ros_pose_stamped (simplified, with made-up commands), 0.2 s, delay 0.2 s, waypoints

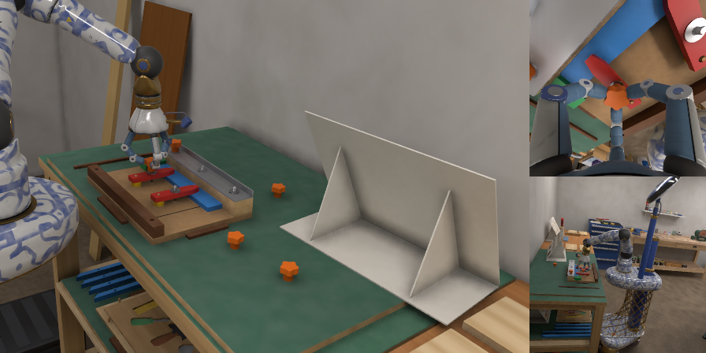R 433 69 75, 2 -1 -100, -94 -33 -1, 29, tips 0 -24 132, 20 10 132, -19 9 132. Base. Camera -132 -1052 593, 59 71 -39, 79 -61 8
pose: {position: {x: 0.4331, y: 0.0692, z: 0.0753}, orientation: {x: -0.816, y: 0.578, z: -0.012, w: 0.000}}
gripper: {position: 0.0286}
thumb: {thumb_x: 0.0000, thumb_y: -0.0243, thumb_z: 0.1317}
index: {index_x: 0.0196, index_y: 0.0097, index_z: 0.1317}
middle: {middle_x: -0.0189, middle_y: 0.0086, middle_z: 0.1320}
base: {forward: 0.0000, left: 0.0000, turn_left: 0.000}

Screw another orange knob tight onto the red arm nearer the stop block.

pose: {position: {x: 0.4342, y: 0.0684, z: 0.0753}, orientation: {x: -0.849, y: 0.529, z: -0.010, w: -0.003}}
gripper: {position: 0.0352}
thumb: {thumb_x: 0.0000, thumb_y: -0.0291, thumb_z: 0.1317}
index: {index_x: 0.0235, index_y: 0.0121, index_z: 0.1318}
middle: {middle_x: -0.0226, middle_y: 0.0113, middle_z: 0.1321}
base: {forward: 0.0000, left: 0.0004, turn_left: 0.000}
